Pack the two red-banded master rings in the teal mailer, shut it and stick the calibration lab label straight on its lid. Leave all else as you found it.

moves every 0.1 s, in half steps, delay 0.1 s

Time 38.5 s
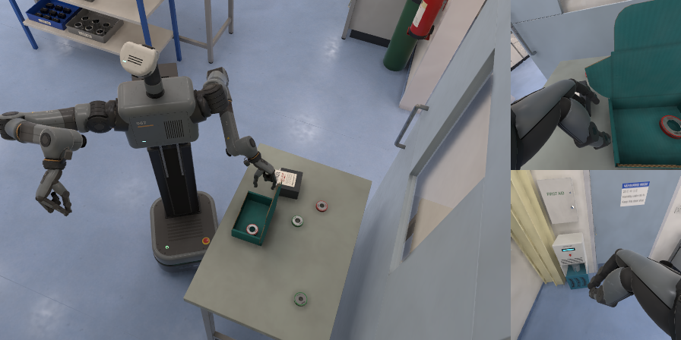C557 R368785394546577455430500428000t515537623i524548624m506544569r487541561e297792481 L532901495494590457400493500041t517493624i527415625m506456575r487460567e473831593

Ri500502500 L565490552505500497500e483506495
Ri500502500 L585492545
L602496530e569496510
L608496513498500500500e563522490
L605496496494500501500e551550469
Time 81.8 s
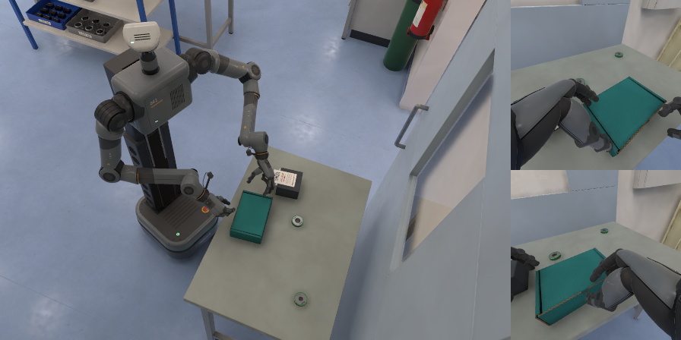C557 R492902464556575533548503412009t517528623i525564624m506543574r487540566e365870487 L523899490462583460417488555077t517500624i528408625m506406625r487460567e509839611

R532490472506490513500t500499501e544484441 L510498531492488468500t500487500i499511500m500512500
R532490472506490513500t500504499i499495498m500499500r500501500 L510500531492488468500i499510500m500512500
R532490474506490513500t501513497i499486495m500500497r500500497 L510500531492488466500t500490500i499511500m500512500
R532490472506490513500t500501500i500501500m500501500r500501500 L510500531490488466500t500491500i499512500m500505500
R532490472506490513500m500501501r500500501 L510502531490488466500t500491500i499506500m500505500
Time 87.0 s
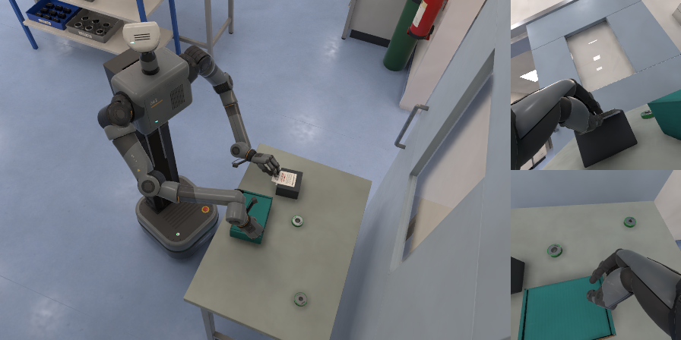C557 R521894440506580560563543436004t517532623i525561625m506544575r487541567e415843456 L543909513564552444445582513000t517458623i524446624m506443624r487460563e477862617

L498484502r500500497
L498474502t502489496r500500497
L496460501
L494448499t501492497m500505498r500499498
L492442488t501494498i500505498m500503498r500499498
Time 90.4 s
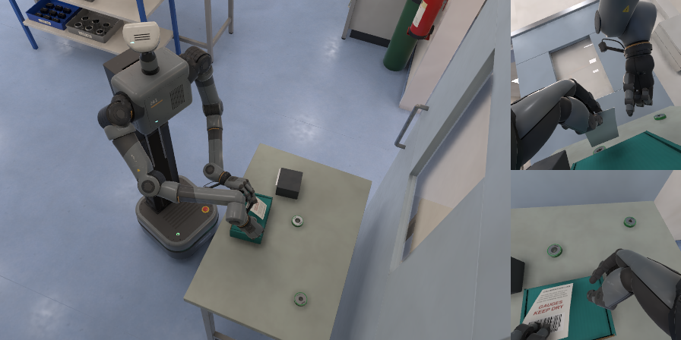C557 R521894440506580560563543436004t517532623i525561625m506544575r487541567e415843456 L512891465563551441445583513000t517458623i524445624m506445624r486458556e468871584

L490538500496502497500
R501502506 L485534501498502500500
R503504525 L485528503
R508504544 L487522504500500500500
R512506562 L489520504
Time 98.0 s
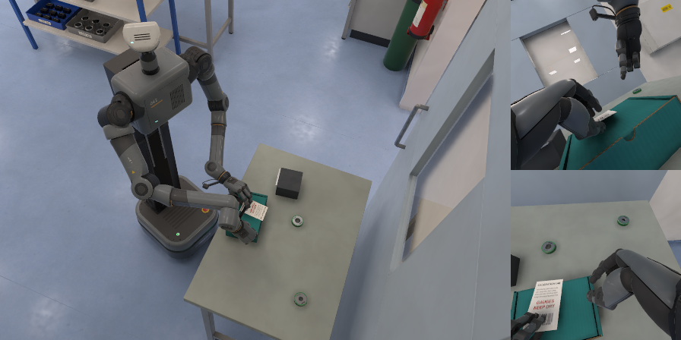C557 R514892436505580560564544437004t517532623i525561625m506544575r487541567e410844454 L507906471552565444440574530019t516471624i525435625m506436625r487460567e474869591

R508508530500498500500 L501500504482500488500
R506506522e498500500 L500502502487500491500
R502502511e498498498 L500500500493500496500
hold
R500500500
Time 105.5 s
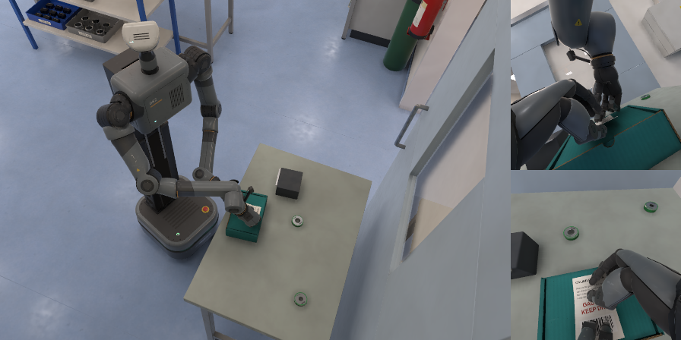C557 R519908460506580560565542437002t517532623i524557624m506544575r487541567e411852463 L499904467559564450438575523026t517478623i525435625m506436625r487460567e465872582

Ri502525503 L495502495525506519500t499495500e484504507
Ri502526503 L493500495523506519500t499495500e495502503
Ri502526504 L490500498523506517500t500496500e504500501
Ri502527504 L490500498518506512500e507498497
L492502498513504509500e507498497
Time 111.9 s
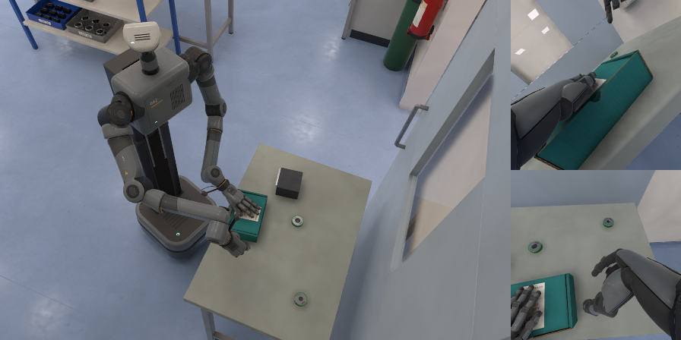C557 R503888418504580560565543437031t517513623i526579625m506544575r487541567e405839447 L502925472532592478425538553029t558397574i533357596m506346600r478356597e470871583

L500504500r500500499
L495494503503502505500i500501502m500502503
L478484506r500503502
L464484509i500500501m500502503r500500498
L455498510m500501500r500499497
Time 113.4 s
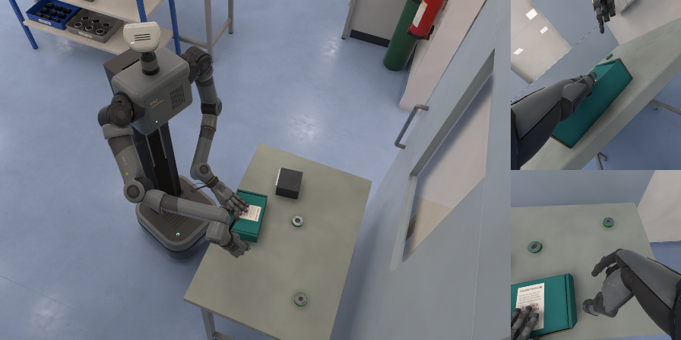C557 R504888417504580560565543437031t517513623i526579625m506544575r487541567e405839447 L488924475530593479424537554029t558397575i534355595m506347602r478357599e465872587

L479520504
L492518500r500502503
L498514500m500501501r500501501
L500512500i500501502r500502502
Lm500503504r500501502
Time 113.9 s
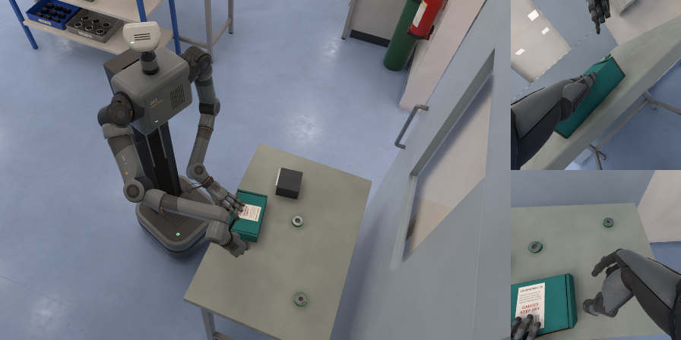C557 R504888418504580560565543437031t517513623i526579625m506544575r487541567e405839447 L484927476531592478425538554031t558397575i534355593m506344597r478354594e462872587

Li500502502m500504505
Lm500505506
L500504500m500506507r500504505
L500496502i499504504
L500486502i499505505m500506507
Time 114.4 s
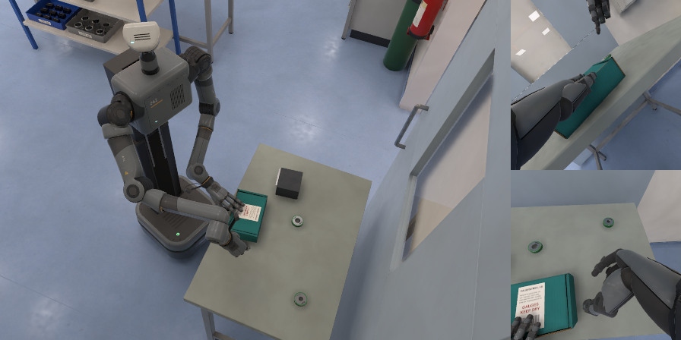C557 R504888418504580560565543437031t517513623i526579625m506544575r487541567e405839447 L484926476531592478425538553030t558397575i534355594m506345599r478354595e462872587

L501472504m500506506r500503504
L501460515i500501501r500502502
L504458531i500499499m500499499r500500499
L506464550m500496497r500499498
L507468567i500498499m500496496e509488569
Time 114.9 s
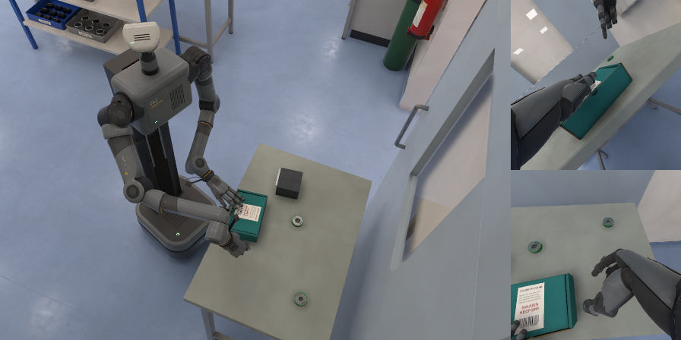C557 R504888417504580560565543437031t517513623i526579625m506544575r487541567e405839447 L484918481530593479424537554026t558397575i533359598m506350604r478358599e462872592

R502500502 L509472579e511482580
L510474584m500498498e508478583
L510476585m500498498
R498498500 L508474583m500497497
L507476579m500498497
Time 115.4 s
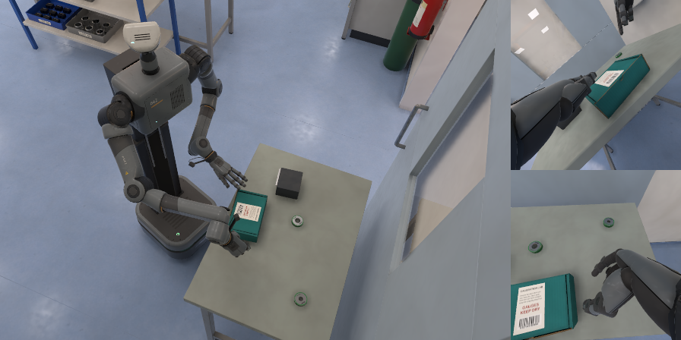C557 R504888418504580560565543437031t517513623i526579625m506544575r487541567e405839447 L487910504530593479424537554028t558397575i533357597m506347602r478356597e464867614

L508478575
L508480565e510458561
L505486546m500499498
L503494527
R500502498 L502498511
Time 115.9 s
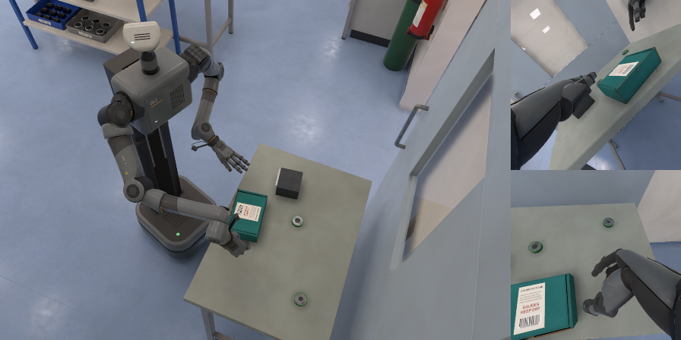C557 R504888418504580560565543437031t517513623i526579625m506544575r487541567e405839447 L488905520530593479424537554027t558397575i533357597m506349604r478356597e466856632

hold
hold
hold
hold
hold
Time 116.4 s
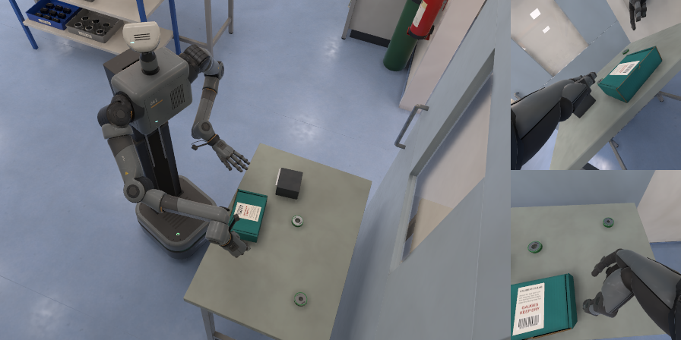C557 R504888418504580560565543437031t517513623i526579625m506544575r487541567e405839447 L489905521530593479424536554027t558397575i533357597m506350605r478356597e466855633

hold
hold
hold
hold
hold
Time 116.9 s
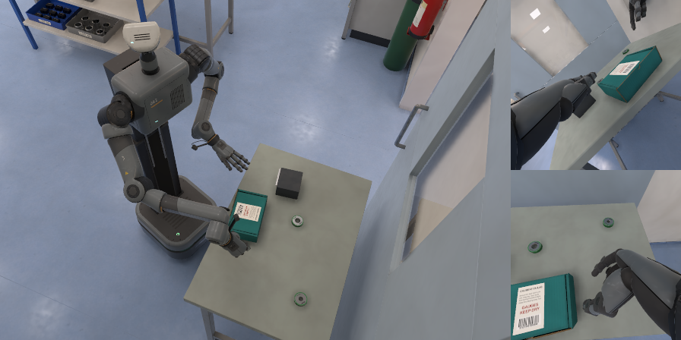C557 R504888418504580560565543437031t517513623i526579625m506544575r487541567e405839447 L489905521530593479424536554027t558397575i533357597m506350605r478356597e466855633

done
